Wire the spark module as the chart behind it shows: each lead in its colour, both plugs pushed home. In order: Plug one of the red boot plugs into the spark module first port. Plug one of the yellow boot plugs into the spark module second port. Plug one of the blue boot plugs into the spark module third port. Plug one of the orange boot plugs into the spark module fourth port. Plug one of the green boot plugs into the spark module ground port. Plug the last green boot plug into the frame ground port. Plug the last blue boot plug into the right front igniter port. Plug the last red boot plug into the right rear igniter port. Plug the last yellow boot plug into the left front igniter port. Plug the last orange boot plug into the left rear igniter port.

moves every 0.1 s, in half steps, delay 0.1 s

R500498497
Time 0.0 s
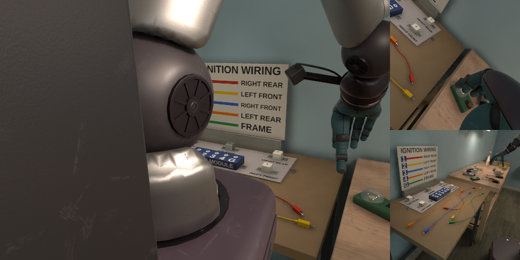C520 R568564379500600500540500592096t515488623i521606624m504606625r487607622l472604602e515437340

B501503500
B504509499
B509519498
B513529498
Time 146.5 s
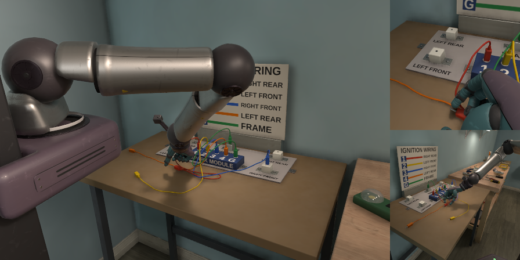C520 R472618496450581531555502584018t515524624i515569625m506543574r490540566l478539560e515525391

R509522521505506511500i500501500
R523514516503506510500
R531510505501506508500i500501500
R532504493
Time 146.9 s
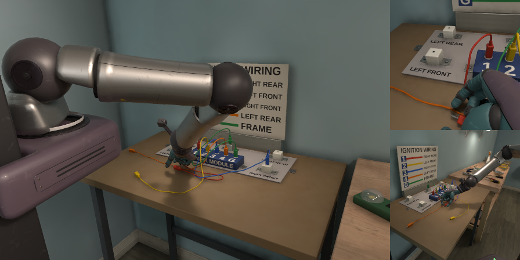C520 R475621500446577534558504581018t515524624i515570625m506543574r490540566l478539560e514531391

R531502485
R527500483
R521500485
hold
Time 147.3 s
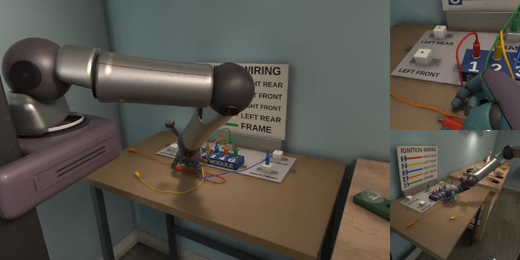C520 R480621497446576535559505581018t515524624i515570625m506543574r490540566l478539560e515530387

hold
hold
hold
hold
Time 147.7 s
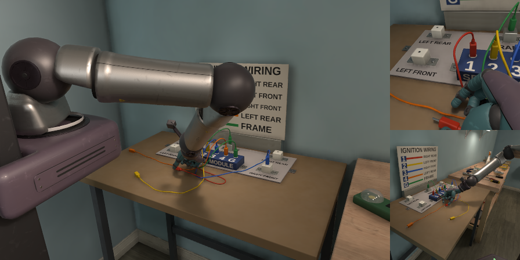C520 R480621497446576535559505581018t515524624i515570625m506543574r490540566l478539560e515530387

hold
hold
hold
hold
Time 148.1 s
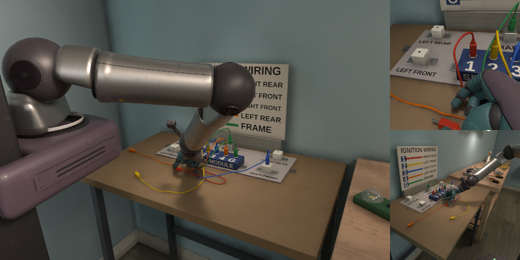C520 R480621497446576535559505581018t515524624i515570625m506543574r490540566l478539560e515530387

hold
hold
hold
hold
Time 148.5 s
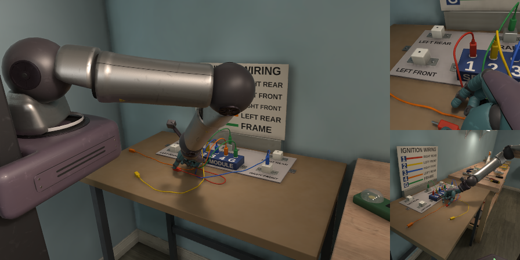C520 R480621497446576535559505581018t515524624i515570625m506543574r490540566l478539560e515530387

R498498489501504498500t500503500i500498500
R497500480501510498500t500505500i500497500
R495502476501512498500
R493506483501512498500t500504500i500497500
R497510490t500504500i500497500
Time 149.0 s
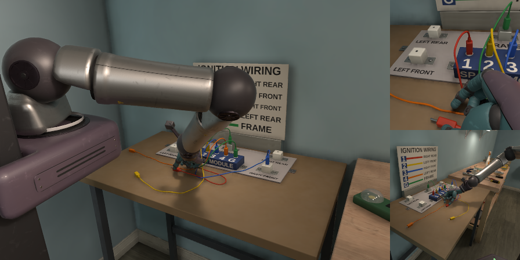C520 R480622494448577538562504578013t515527624i515568625m506543574r490540566l478539560e514532383

R498512496t500504500i500497500
R500510497t500504500i500497500
Rt500504500i500497500
Rt500504500i500496500
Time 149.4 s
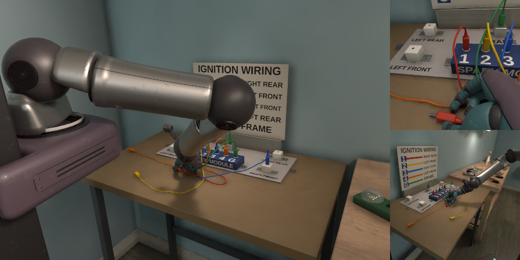C520 R480624493449577540565503576007t515532624i516565625m506543574r490540566l478539560e514536381

Rt500504500i500501500
Rt500504500
Rt499504500i499503500
Rt500505500
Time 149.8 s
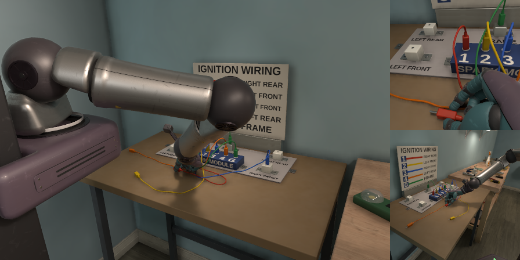C520 R480624493449577540565503576002t515536625i516563625m506543574r490540566l478539560e514536381

Rt500503499i500498500
R499498502t501508497i501492498m500500498r500500498l501500498
R500498503t501514495i502486496m500500497r500500497
Rt501514495i502486496m500500497l501500497
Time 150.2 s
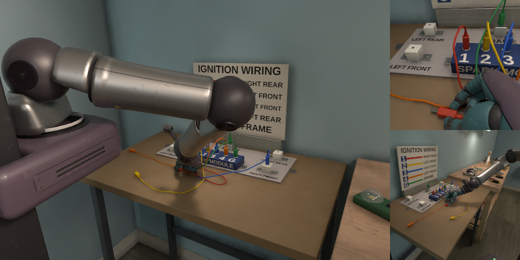C520 R480624493449577540565503576000t515539624i516563625m506543574r490540566l478539559e514536381

Rm500500497r500500497
Rm500500497r500500497l501500497
Rm500500497
Rm500500497r500500497l500500498
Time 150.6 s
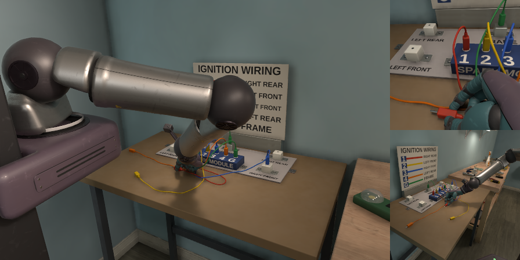C520 R480624494449577539565503576000t515539624i516562625m506544570r490540562l479539556e514536382

R500496500i501486496m500500497l500500498
R500488500
R501474498t501514495m500500497r500501498l500501498
R506452499498496496500
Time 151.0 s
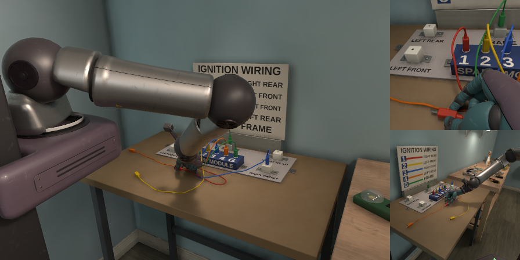C520 R480622494450577539565503576000t515539624i515562625m506544566r490540559l479540553e514534382

R512430501491492491500t502515495i503485495m500500497r500501498
R526412504486486482500
R540402509482482474500m500501498r500501499l500501499
R558404512481478469500
